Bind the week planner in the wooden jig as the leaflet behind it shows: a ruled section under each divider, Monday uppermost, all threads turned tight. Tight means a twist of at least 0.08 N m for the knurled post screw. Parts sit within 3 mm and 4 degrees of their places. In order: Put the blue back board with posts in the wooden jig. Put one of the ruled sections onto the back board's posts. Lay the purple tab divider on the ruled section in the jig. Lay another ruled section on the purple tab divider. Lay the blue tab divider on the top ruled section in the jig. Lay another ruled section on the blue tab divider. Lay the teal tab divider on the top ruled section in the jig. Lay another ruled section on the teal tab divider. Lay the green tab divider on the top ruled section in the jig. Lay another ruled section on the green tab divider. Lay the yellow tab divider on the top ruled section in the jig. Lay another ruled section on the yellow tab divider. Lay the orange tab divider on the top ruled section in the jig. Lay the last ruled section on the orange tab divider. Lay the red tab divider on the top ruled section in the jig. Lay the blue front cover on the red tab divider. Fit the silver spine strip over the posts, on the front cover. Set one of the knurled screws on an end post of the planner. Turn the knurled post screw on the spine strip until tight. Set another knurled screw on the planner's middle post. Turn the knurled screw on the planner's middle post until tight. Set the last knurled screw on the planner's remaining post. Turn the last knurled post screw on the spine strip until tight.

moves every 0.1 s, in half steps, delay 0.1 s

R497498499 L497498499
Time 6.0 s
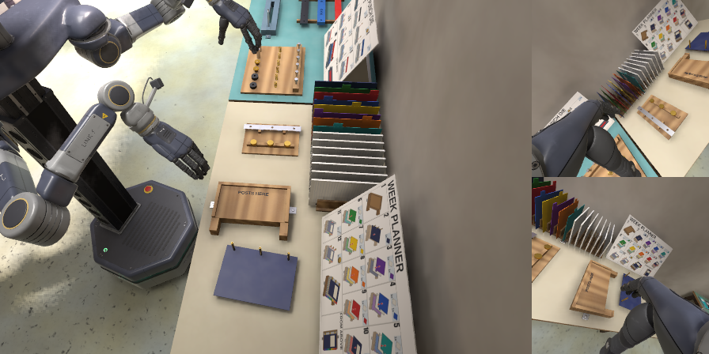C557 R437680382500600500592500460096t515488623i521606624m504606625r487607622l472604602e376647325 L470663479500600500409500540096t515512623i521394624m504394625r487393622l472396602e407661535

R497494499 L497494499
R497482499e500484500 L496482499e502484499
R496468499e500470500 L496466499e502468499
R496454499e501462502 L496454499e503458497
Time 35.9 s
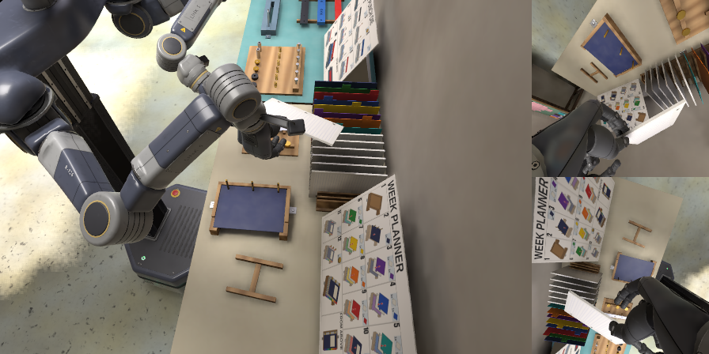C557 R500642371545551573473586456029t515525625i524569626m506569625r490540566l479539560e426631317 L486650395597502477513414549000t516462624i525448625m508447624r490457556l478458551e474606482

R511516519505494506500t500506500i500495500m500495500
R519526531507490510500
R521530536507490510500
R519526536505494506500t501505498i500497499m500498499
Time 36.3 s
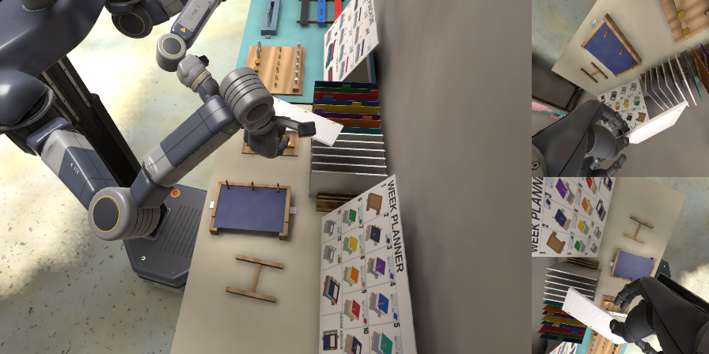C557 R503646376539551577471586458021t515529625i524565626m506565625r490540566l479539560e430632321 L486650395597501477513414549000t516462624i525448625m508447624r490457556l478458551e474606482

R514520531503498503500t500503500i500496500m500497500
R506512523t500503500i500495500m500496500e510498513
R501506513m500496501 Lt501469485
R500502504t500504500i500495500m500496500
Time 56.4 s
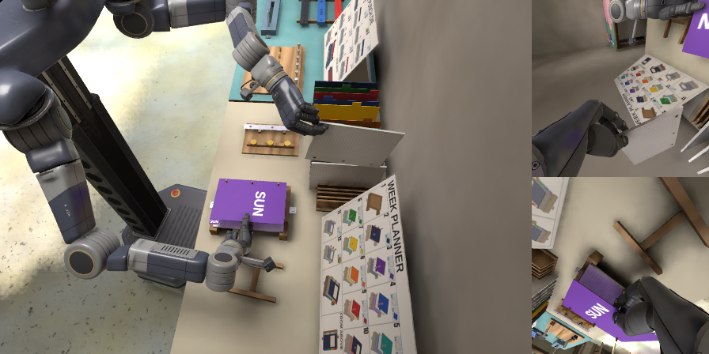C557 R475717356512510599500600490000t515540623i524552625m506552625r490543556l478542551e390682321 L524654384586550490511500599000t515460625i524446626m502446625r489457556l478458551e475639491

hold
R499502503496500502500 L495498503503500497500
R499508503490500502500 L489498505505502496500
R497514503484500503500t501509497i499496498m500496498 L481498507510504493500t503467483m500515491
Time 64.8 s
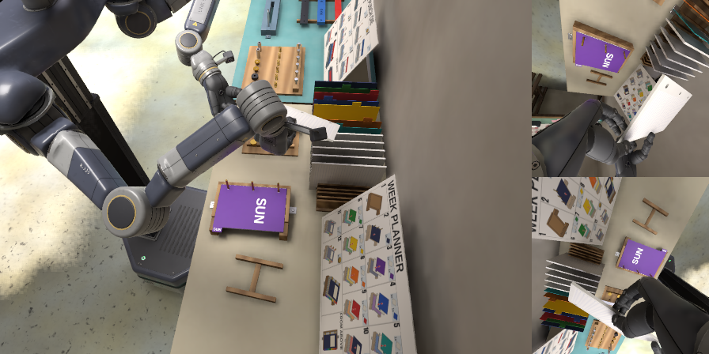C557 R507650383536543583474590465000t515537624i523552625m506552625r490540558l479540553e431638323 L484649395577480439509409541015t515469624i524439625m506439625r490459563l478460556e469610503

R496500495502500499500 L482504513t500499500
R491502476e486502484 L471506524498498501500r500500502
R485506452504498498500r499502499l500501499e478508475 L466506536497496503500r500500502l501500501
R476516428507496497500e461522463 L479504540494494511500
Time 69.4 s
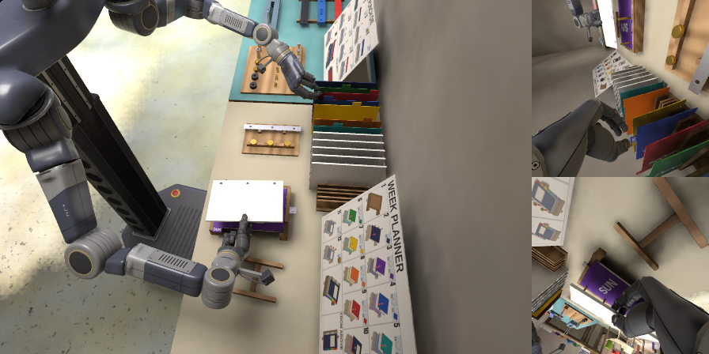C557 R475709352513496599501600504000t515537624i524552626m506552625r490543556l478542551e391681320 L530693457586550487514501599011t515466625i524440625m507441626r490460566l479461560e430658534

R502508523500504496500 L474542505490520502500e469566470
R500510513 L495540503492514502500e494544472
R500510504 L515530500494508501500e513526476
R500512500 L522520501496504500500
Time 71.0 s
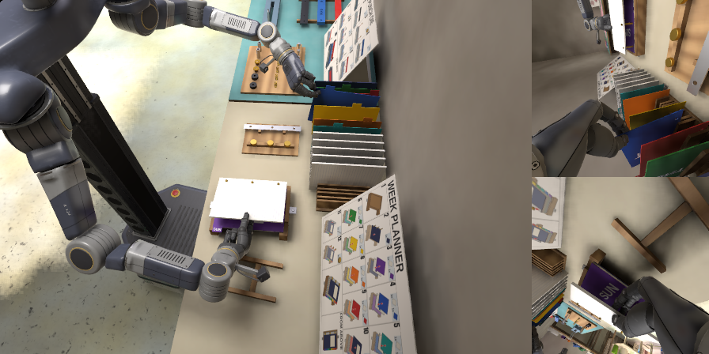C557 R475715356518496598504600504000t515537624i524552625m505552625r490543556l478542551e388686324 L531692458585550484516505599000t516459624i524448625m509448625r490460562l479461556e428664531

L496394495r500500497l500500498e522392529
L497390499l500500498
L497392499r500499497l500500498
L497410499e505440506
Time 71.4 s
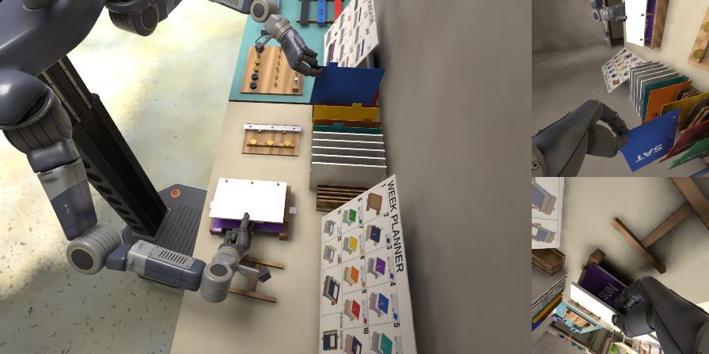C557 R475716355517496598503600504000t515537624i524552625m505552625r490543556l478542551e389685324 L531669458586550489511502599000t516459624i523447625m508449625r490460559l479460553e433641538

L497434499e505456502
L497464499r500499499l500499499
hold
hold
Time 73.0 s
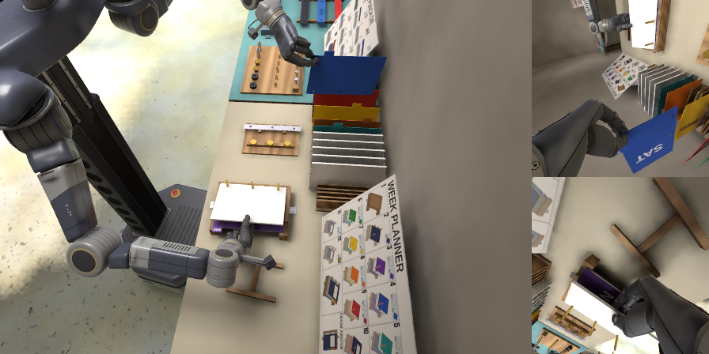C557 R475720356512517598498598483000t515538624i524553625m505553626r490543556l478542551e391683322 L526657450588547490517489598000t516459624i522447625m508449625r490458556l478459551e436624538

R498502501465498505500t500498500i500502500m500501500 L459492449524510489500e524434480
R497502499462500504500t500497500i500503500m500503500 L457492445524512489500t503472486i499513494m500513492e528438474
R497502495464500503500t500496500i500503500m500503500 L458494447524512489500e534472473
R498502490469500503500t500498500 L459494449524510489500e539498475
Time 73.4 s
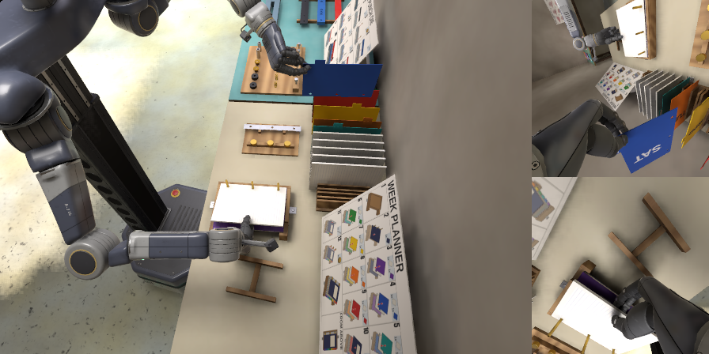C557 R475721355511543590495590457006t515535624i524556625m505556626r490543556l478542551e392680319 L518655439590542490523471593000t515459624i523447625m504449625r490457556l478459551e440613534

R496506482478500504500i500502500m499501500 L459492449524510489500i497511495e545512473
R495506476487500501500t500499500i500503499m499503499 L461492448524512489500e549512467
R495494465t500492500i500511500m500512499r500500503l500499501 L460492446524512489500e552512461
R495478460502502499500r500498506l500498505 L458492447524512489500e555516453
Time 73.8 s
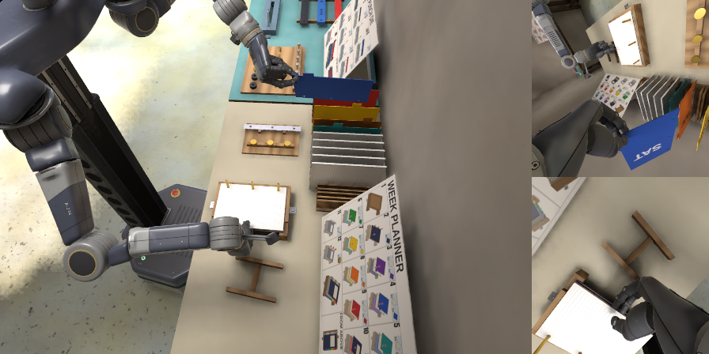C557 R475723351510555583494583445012t515532624i524559625m505559625r490543556l478542551e393678317 L510654428593536490528453584000t515458624i524447625m504449625r490457556l478459551e449614528

R503448472504506500500m501508500r500496505l500499504e504476480 L459492449524510489500e557516447
R513416494502510499500i499502500r500498505l501499506e517468479 L459494449524510489500e553494438
R518398511500514500500m501500500r500499504e527464481 L459494449524512489500e551490433
R521394521502516499500r500501503l501499504e534464487 L460492450524512489500e548492427
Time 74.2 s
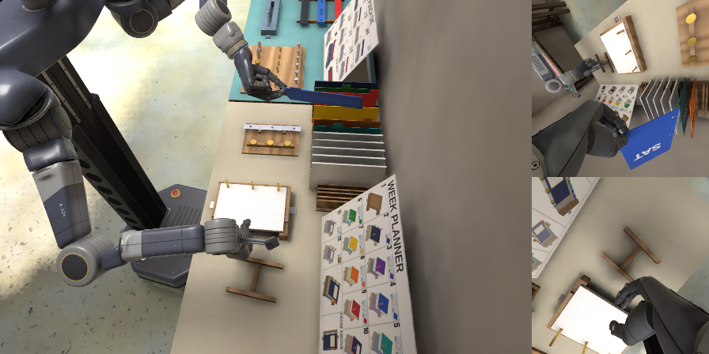C557 R477709346515554583491584446029t515525624i524568625m506569625r490540563l478539557e393673313 L501652416594531488530437571000t515458624i524447625m504449625r490457556l478459551e461616517

R524394524502516499500r500500502l500500502e539462489 L460492450524510489500
R526396528502514499500e545458493 L460492450524510489500
R527398530502516499500e547456496 L459494449524512489500
R526398532502516499500e548452500 L460494450524512489500
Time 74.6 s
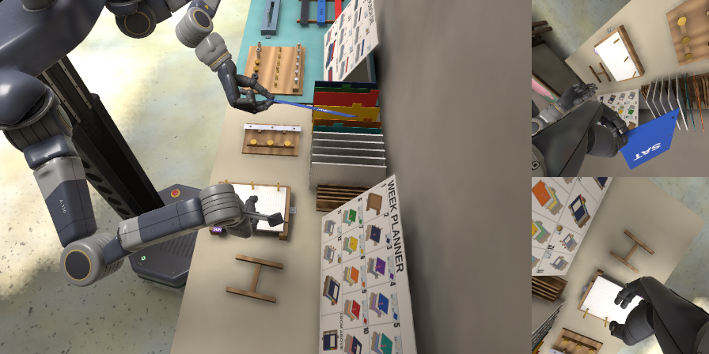C557 R483687351525554581485584448029t515525624i523568625m506569625r490540566l478539559e401665311 L493651405596525485529423556000t515458624i524447625m504449625r490457556l478459551e470610500

R527400534502516499500e549440497 L466494459520510491500
R528400538504516498500e546426494 L472494469515508493500
R531400539504516498500e547426501 L483496482509504496500t501472486i497512495
R533402542502516499500 L492498493
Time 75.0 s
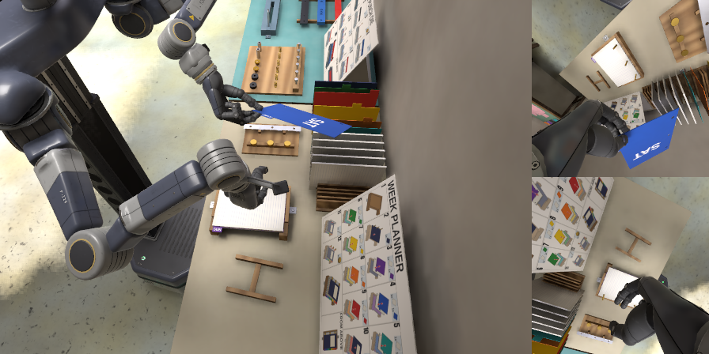C557 R490665358535552578479585452029t515525624i523568625m506569625r490540566l478539559e411651310 L486650396596522481528414543000t515459624i524447625m504449625r490457556l478459551e473603484

R532408547502514499500e551432520
R535414552502514499500e545420521
R530434546502510499500e537436523
R520458535502506499500e528466522 L496498502
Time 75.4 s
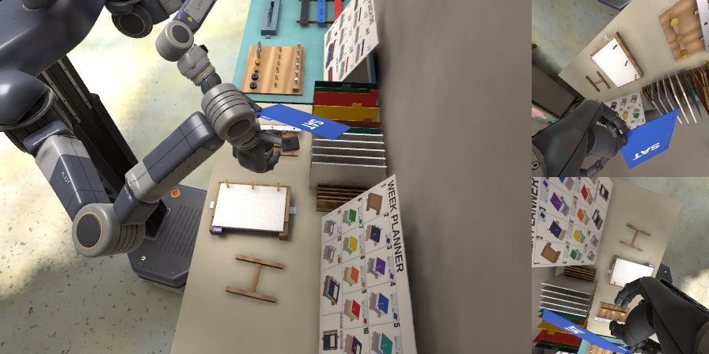C557 R498646368543552574474585455029t515525624i523568625m506569625r490540566l478539559e422635313 L486650395596522482528414542000t515459624i524447625m504449625r490457556l478459551e473603482

R510480517e518486516
R503494505e504498505
hold
hold
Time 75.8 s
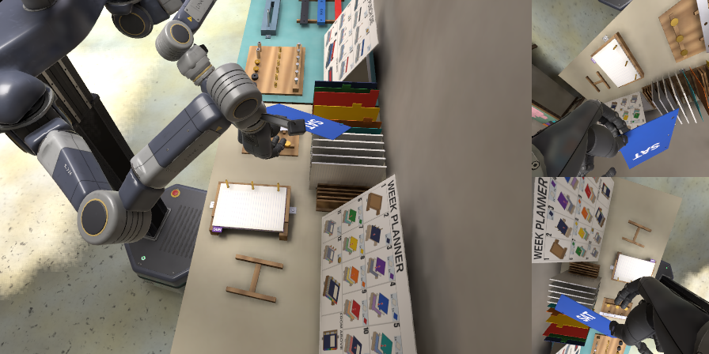C557 R500642371544551573473586456029t515525624i523568625m506569625r490540566l478539559e426630316 L486649395596522481528414542000t515459624i524447625m504449625r490457556l478459551e473603482

Li497513494
hold
hold
hold
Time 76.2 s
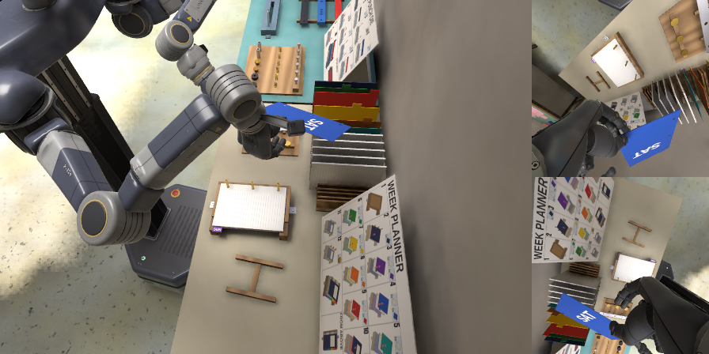C557 R500642371545551573473586456029t515525624i523568625m506569625r490540566l478539559e425630316 L486649395596522481528414542000t515459624i525448625m504449625r490457556l478459551e473603482

R502502510497500497500
R508504518496500495500t500503500i500497500m500497500
R515510528497498493500t500504500i500496500m500496500
R520516533497498493500i500496500m500496500
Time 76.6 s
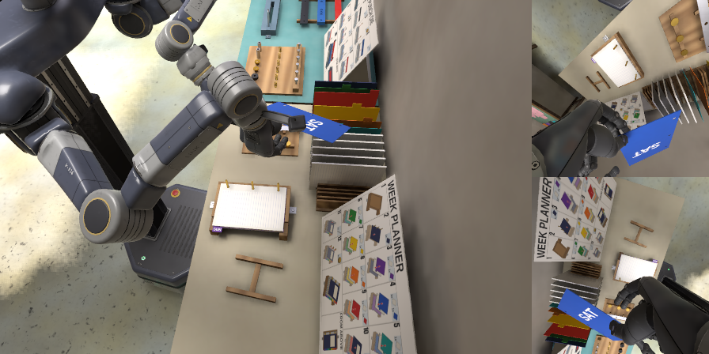C557 R502643374546551573475586455026t515526624i523567625m506567625r490540566l478539559e426630317 L486649395596522481528414542000t515459624i525448625m504448625r490457556l478459551e473603482

R519518531497500495500t500503500i500496500m500496500
R516514526t500503500i500496500m500496500
R508510516t500503500i500496500m500496500
R502506510t500503500i500496500m500496500
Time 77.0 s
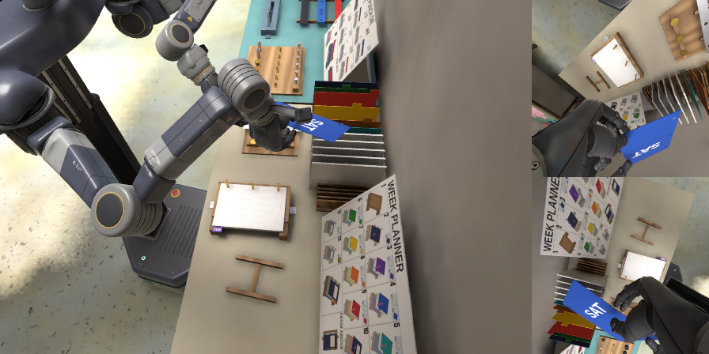C557 R506647380547551572478586454016t515530624i523562625m506562625r490540566l478539559e430632321 L486649395596522481528414542000t515459624i525448625m504448625r490457556l478459551e473603482

Rt500503500i500496500m500496500
Rt500503500i500495500m500496500
Rt500503500i500495500m500496500 Li495513494
Rt500503500i500495500m500496500
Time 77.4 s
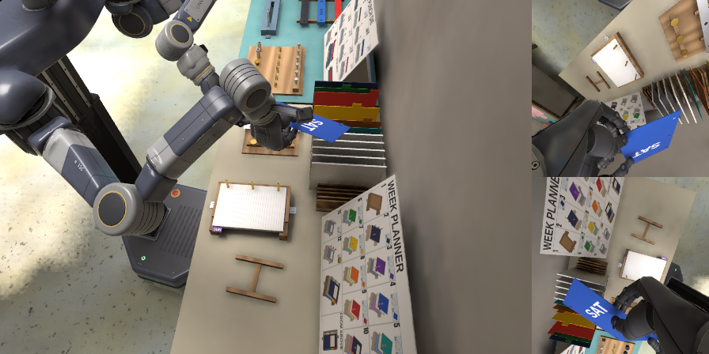C557 R507647380547551572478586454008t515534624i524556625m506557625r490540566l478539559e430632321 L486649395596522481528414542000t515459624i525448625m504448625r490457556l478459551e473603482

Rt500503500i500495500m500495500
Rt500504500m500495500
Rt500504500 Le504512500
Rt500501500m500500499 Lt501478490i498511495m501511494e506520499
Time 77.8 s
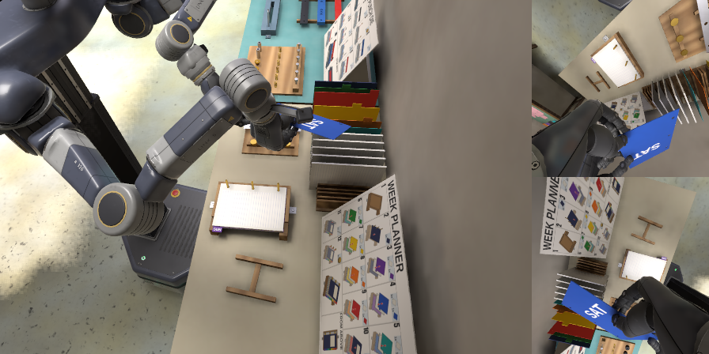C557 R507647380547551572478586454000t515537624i524552626m506552625r490540566l478539559e430632321 L486649395596522481528414542000t514458624i523447625m504449625r490457556l478459551e473603482

Rt501507497i499495498m500497498r500500499l501500499 L495498503t500492497i499504498m501504498
Rt501515494i498491496m499493496r500500497l501500497 L490498502t500501500i500499500m499499500
R497498495t502519492i497489495m499491495 L474494505t500502500i500498500m498498500
R494500483i497491496m499492496r500500497l501500497 L460490509t500503500i500497500m499497500
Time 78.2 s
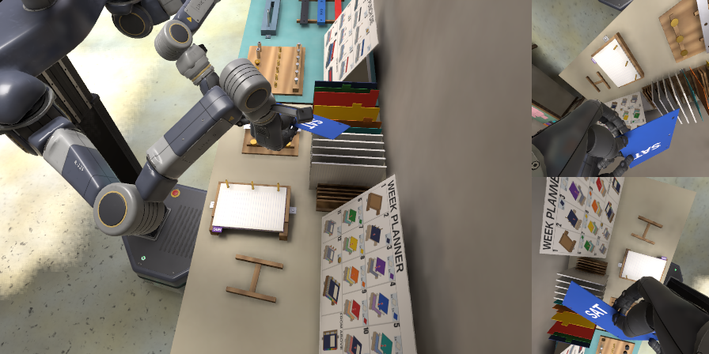C557 R507647381547551572478586454000t515538624i524550625m506551624r490540564l479539558e430632321 L485649395596521481528414542000t514461624i523446625m505447626r490457556l478459551e474605482

R487506458502498499500i497491496r500500497e478504475 L462488509495498503500t500503500i500496500m499496500
R479516435504494498500l500500498 L478490506489494505500t500506500i500494500m500493500r500502504l500501504
R469530418508490498500r500500497l500500498 L508498498480490509500m501494500l500501503
R461544415514488498500 L537504494473486513500t501504500i501497500m502496500r500502507l501502505
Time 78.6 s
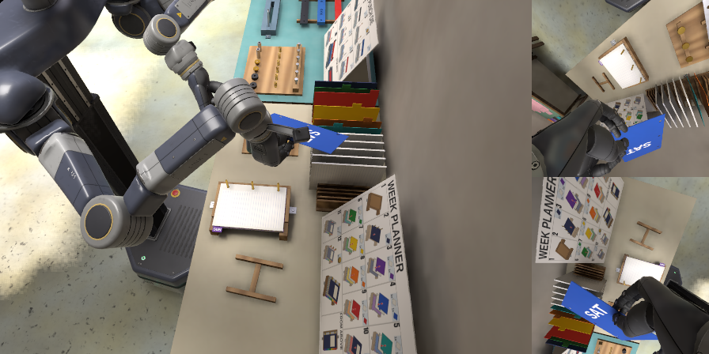C557 R504650370545549574480587455000t515539623i524550625m505551624r490540561l479539555e425634316 L479647397596523482529417548009t514465624i523441625m504441625r490458558l478459553e474604481

R454556420516484497500t503518493r500501497l500501498 L553510495469484514500l501501503
R450566430518482496500e428568472 L556516496468484512500t501499501i501499501m501500500r500501506l501501505
R446574441520480495500e430568482 L554522497468486512500t500499501i500500501m501501500r500500502l500500502
R446580450520480495500i497490496r500501499l500501499e433570493 L553524495468486512500t500499500i500501500r500500502l500500502
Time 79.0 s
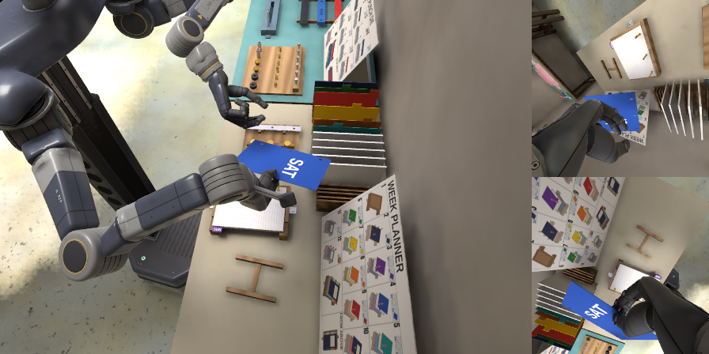C557 R494663353537538585487593465000t515539623i524550625m505551624r490541558l479540553e410648308 L490651395595530488529434569014t515467625i524438626m506439625r490460565l479461558e475614489

R446588459520480495500e443568504 L553528495469486514500l500500501
R448592469522478496500e450564512 L555532495467486515500
R451596481521480497500r499501499l500501499e460560518 L557538496466484513500
R456598491518482496500e469554523 L556542496468484512500
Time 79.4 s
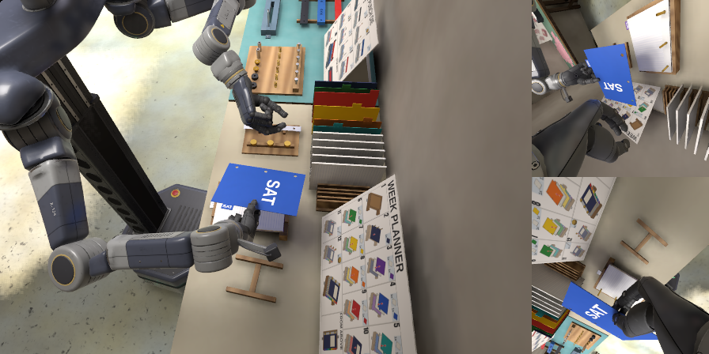C557 R482682345524521595495598479000t515539624i523550625m505551624r490541557l478541552e396664308 L503658394592538491527456586012t515467624i524440625m506440625r490460566l478461559e474628495

R464598508515484495500e477546526 L554548497468486512500
R472596520512486497500 L553554495468486512500
R481582526508492498500 L554564497468486512500
R490566527504496500500 L551576496470486512500
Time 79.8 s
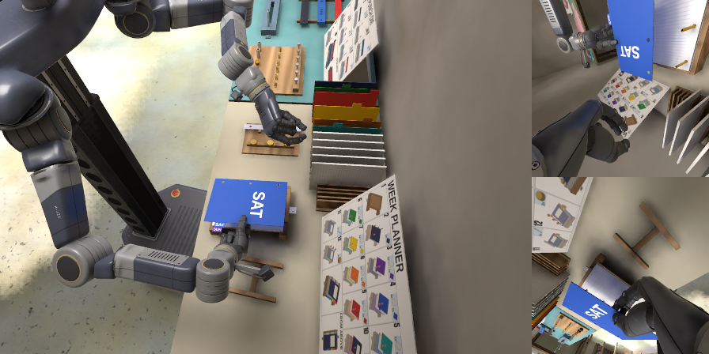C557 R474703347513510599499600490000t515539624i523550625m505551624r490542556l478542551e390675314 L515669393589545492519480596012t515467624i524440625m506440625r490460566l478461559e471644498

R498540519500498500500 L543584498475488512500
R500518509 L532586498480492509500
R497506503 L518568501488496503500
L507544501494498501500
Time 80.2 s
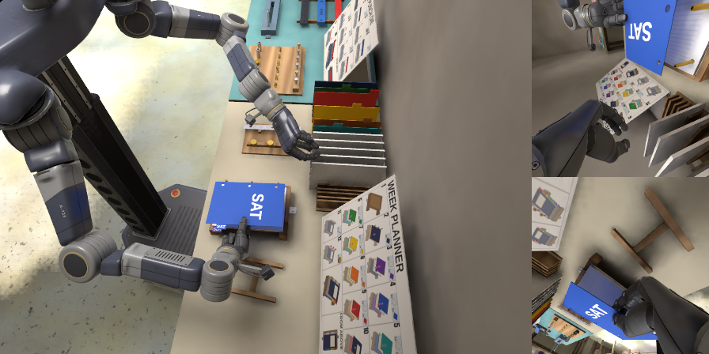C557 R474710350512509599500600491000t515539624i523550625m505551624r490542556l478542551e390679318 L524688392586550491512498599012t515467624i524440625m506440625r490460566l478461559e464663497

L501520502
hold
hold
L498498501
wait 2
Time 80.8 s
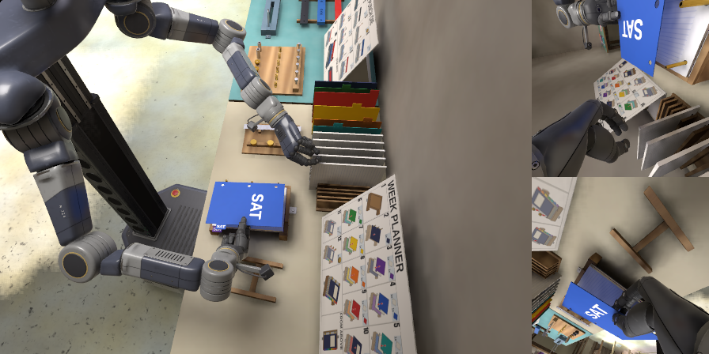C557 R474710350512509599499600491000t515539624i523550625m505551624r490542556l478542551e390679318 L525692392586550490511500599012t515467624i524440625m506440625r490460566l478461559e461668496

R501502513501500502500 L498512501
R505506524 L498528501
R505508531501500502500 L498540501
R504508527501498502500 L498544501
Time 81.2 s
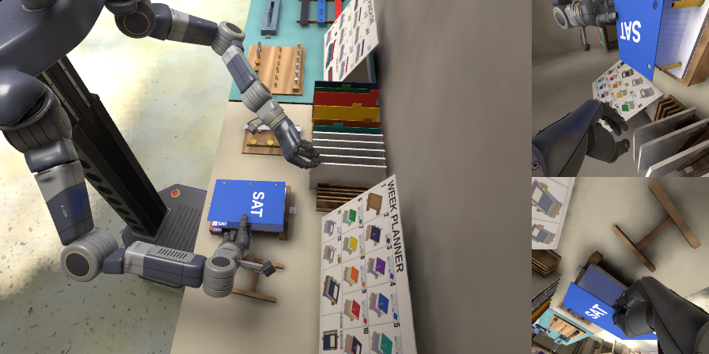C557 R475712353512509599498600491000t515539624i523550625m505551624r490542556l478542551e391679318 L525696392586550490511500599012t515467624i524440625m506440625r490460566l478461559e460669496

R501508517501498502500 L498542501
R499510507 L498534501t500496500i500504500m500504500
R498510501 L498518501m500505500
R497510499 L496506502t500496500i500505500m500505500
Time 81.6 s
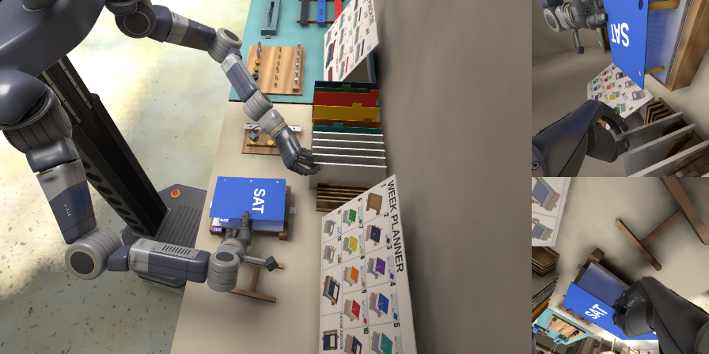C557 R475714356511508599497600492000t515539624i523550625m505551624r490542556l478542551e392680320 L525705392586550490511500599008t515465624i524442625m507442625r490460566l478461559e457674495

R496506502500502500500 Lt500496500i500505500m500505500
R496504502500504500500 L499498503t500496500i500505500m500506500
R498502501500506500500 L499496503t500499499i499501499m500501499
R498500501500506500500 L499488503t501487495i498505497m499505496r500500499l501500499
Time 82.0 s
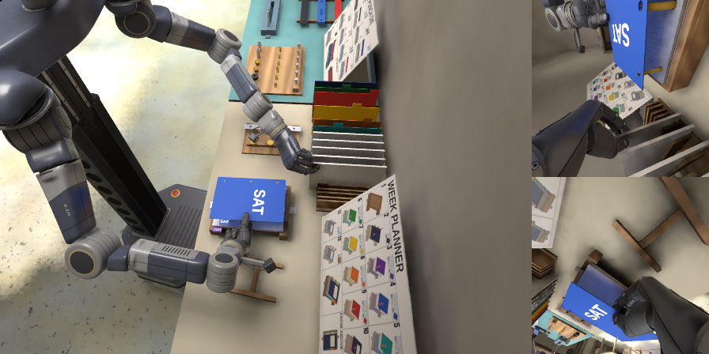C557 R475715356513508599497600492000t515539623i523550625m505551624r490542556l478542551e391681320 L525705392586550490511500599002t515463625i524446626m507446626r490460566l478461559e456675495

R496500502500506500500e492500497 L498464501t503475489i497510495m499510493r500500497l501500497e520474504
R496502502 L498438501t504470485i497514494m499514492
L498412501t504471486r500500497l501500497
R498502501500496500500 L498394501r500500497l501499498
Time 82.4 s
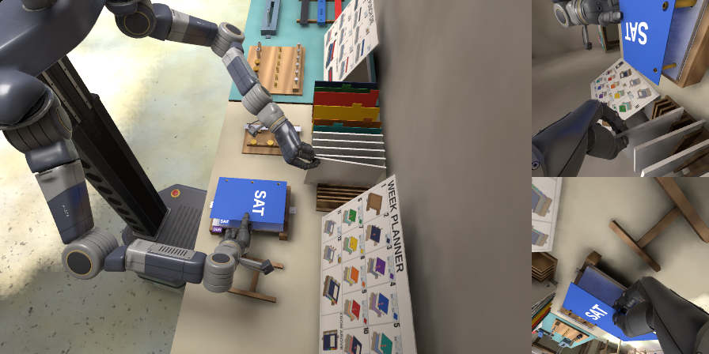C557 R475716356516508598497600492000t515539623i523550625m505551624r490542556l478542551e389682320 L525696392586550490511500599000t516461624i524447625m509446625r490460563l479461556e460670496

R498504501 L498386501l500499498
R500504500500496500500 L498386501m496514492r500500497l500500498
R499502503 L496386502l500500498
R499500503 L496390502r500499497l500499498
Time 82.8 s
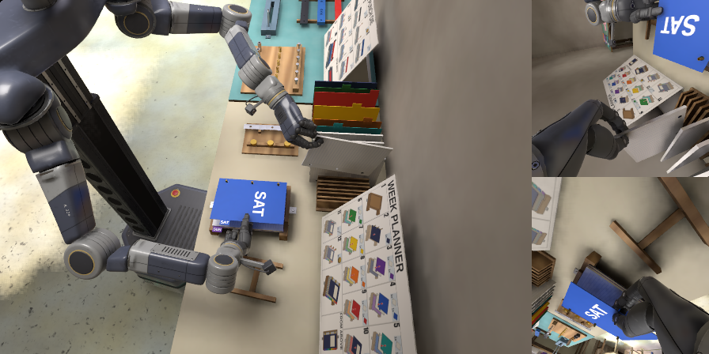C557 R475717356513508599497600492000t515539623i523550625m505551624r490542556l478542551e391681320 L525671392586550490511500599000t516461624i524447625m509446625r490460560l479460554e468656497

L497408499e522434494
L497434499e515450493
Rt502519493m500493497r500501499 L498464501i497512495m496515492r500499498l500499499
hold
